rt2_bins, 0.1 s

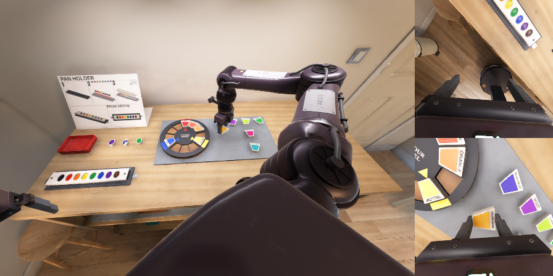R 428 -478 76, 0 0 -100, 16 -99 0, 49. L 455 235 228, 0 0 -100, 0 -100 0, 110. Base. Head -44 50. Camera 110 -56 623, 46 -44 -77, -69 -72 0

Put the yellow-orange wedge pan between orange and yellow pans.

0 141 143 128 128 128 92 171 128 128 128 128 128 128 0 128 128 128 128 128
